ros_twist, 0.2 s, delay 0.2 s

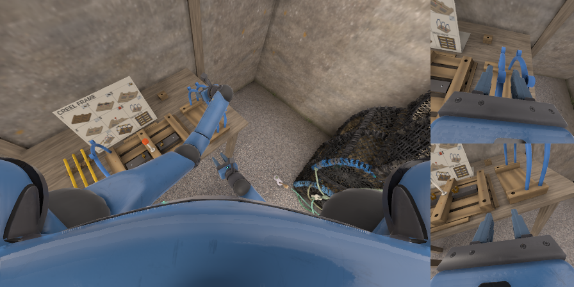R 394 -16 114, 79 45 -42, 50 -87 0, 40. L 721 78 264, 63 53 -57, 64 -77 -1, 41. Base. Head 0 63. Camera 94 0 874, 45 0 -89, 0 -100 0

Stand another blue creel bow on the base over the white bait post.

right_twist: {linear: {x: 0.000, y: 0.000, z: 0.000}, angular: {x: 0.00, y: 0.00, z: 0.00}}
right_gripper: {position: 0.040}
left_twist: {linear: {x: 0.000, y: 0.000, z: 0.000}, angular: {x: 0.00, y: 0.00, z: 0.00}}
left_gripper: {position: 0.000}
cmd_vel: {linear: {x: 0.000, y: 0.000}, angular: {z: 0.00}}
head: {pan: 0.00, tilt: 0.00}
